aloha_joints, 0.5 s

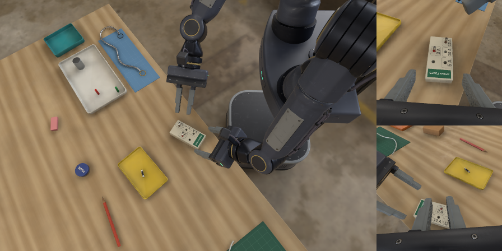R joints -40 54 1 84 57 23 87, 453 288 132, 11 80 -58, 99 -13 1, 22. L joints 10 18 -48 127 78 53 31, 383 357 55, 67 -37 -65, -48 -88 0, 76. Torso joints 517. Camera 390 607 792, 6 -38 -92, -100 -6 -4
[0.170, 0.314, -0.837, 2.214, 1.361, 0.919, 0.546, 0.69, -0.695, 0.950, 0.025, 1.462, 0.987, 0.408, 1.517, 0.20, 0.517]

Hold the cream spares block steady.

[0.170, 0.312, -0.837, 2.218, 1.364, 0.917, 0.544, 0.69, -0.808, 1.075, -0.078, 1.357, 0.959, 0.375, 1.673, 0.20, 0.517]
